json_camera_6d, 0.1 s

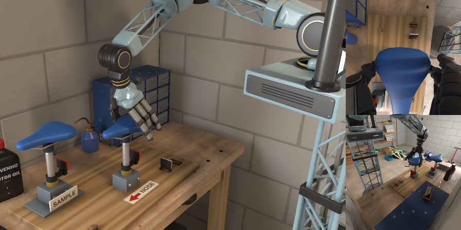R -148 35 1332, 14 79 59, 83 24 -50, 119, tips 0 -75 176, 30 95 177, 0 68 178, -30 99 175. Camera 801, 3 -93 -38
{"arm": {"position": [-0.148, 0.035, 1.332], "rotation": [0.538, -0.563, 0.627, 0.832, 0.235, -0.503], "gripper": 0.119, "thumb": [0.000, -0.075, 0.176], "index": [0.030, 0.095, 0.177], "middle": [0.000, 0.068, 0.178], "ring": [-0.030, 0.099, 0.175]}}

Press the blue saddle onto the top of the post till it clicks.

{"arm": {"position": [-0.148, 0.043, 1.335], "rotation": [0.535, -0.562, 0.631, 0.833, 0.230, -0.503], "gripper": 0.100, "thumb": [0.000, -0.032, 0.176], "index": [0.030, 0.094, 0.177], "middle": [0.000, 0.007, 0.169], "ring": [-0.030, 0.099, 0.175]}}
